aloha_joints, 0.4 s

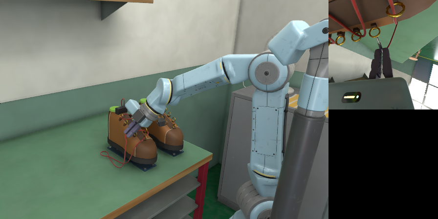R joints -50 0 -37 118 31 41 -124, 474 169 148, 42 48 -77, -88 0 -48, 5. Torso joints 340. Base. Camera -193 708 563, 64 -68 -36, -71 -70 5
[-0.875, 0.003, -0.651, 2.067, 0.542, 0.707, -2.169, 0.06, 0.340, 0.000, 0.000, 0.000]

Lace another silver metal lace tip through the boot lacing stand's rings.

[-0.870, 0.006, -0.654, 2.068, 0.548, 0.710, -2.183, 0.00, 0.340, 0.000, 0.000, 0.000]
